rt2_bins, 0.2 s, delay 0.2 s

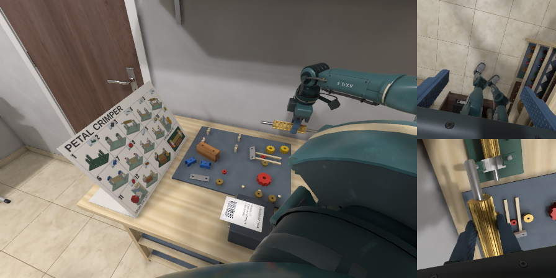R 295 -672 156, 5 -9 -100, -50 86 -10, 31. L 360 329 298, 0 0 -100, 49 -87 0, 110. Base. Head -42 41. Camera 92 -57 585, 56 -50 -66, -67 -74 0

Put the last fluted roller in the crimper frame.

0 88 112 132 134 131 128 255 128 128 128 128 128 128 0 128 128 128 128 128
